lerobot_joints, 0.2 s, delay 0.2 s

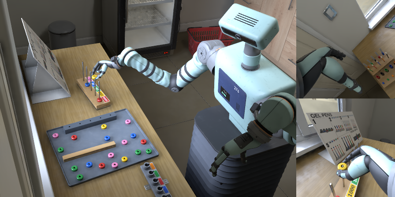R joints 17 28 29 112 37 -90 102, 520 -510 149, 68 19 -70, 26 -97 0, 12, tips 14 22 104, 13 56 105, 6 37 54. L joints 5 104 45 111 134 -108 66, 404 389 426, 0 0 -100, -100 0 0, 81, tips 13 10 103, 18 -89 104, 3 -90 105. Torso joints 207. Base. Camera 889 870 1137, -34 -71 -62, -92 39 6
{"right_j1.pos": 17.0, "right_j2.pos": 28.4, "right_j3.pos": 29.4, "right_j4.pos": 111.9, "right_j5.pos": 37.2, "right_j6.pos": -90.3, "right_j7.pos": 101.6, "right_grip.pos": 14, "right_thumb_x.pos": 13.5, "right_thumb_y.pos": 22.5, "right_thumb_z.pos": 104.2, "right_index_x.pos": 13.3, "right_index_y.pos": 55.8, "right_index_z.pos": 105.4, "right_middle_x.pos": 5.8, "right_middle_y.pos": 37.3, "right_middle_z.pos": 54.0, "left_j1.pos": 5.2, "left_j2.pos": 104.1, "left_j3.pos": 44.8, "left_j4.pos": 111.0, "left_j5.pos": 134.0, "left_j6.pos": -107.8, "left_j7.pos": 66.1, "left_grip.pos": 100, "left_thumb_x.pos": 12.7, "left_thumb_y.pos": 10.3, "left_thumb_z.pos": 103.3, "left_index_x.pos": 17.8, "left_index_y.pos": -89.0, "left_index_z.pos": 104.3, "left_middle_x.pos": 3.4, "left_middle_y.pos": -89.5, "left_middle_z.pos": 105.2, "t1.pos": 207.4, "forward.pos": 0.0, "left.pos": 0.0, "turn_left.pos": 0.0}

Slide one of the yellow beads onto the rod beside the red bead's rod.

{"right_j1.pos": 11.8, "right_j2.pos": 25.7, "right_j3.pos": 25.4, "right_j4.pos": 106.0, "right_j5.pos": 28.8, "right_j6.pos": -74.7, "right_j7.pos": 98.7, "right_grip.pos": 0, "right_thumb_x.pos": 14.0, "right_thumb_y.pos": 28.6, "right_thumb_z.pos": 103.0, "right_index_x.pos": 14.0, "right_index_y.pos": 49.8, "right_index_z.pos": 104.1, "right_middle_x.pos": 5.8, "right_middle_y.pos": 37.5, "right_middle_z.pos": 53.3, "left_j1.pos": 5.2, "left_j2.pos": 104.1, "left_j3.pos": 44.8, "left_j4.pos": 111.0, "left_j5.pos": 134.0, "left_j6.pos": -107.8, "left_j7.pos": 66.1, "left_grip.pos": 100, "left_thumb_x.pos": 12.7, "left_thumb_y.pos": 10.3, "left_thumb_z.pos": 103.3, "left_index_x.pos": 17.8, "left_index_y.pos": -89.0, "left_index_z.pos": 104.3, "left_middle_x.pos": 3.4, "left_middle_y.pos": -89.5, "left_middle_z.pos": 105.2, "t1.pos": 207.5, "forward.pos": 0.0, "left.pos": 0.0, "turn_left.pos": 0.0}
